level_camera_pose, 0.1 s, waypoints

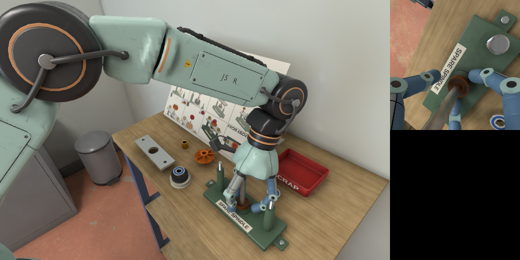R 68 445 320, -26 94 -21, 73 34 59, 46, tips 0 -31 147, 27 15 146, -27 16 146. Base. Camera 486, -5 59 80, 100 9 0
R517611330474594479573534559046t500500500i500500500m500500500 B500500500

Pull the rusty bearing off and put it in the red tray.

R517611330474594479573534560043t500506500i495498500m504498500 B500501500
